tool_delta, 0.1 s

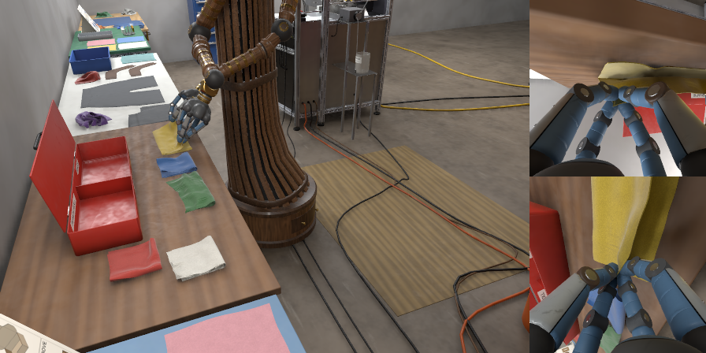R -374 697 1527, -53 80 -28, 83 42 -36, 0, tips 0 -10 182, 16 0 178, 3 7 182, -10 -1 184. L -452 697 1732, -66 55 -51, 74 59 -32, 5, tips 0 13 178, 11 2 177, -1 -12 178, -12 -1 178. Base. Camera 1599, -2 51 86, 100 3 0

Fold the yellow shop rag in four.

R510509503499501500500t500521488i480500489m497471484r531501482 L507511499498501500495t500496498i493498496m502509495r508500495
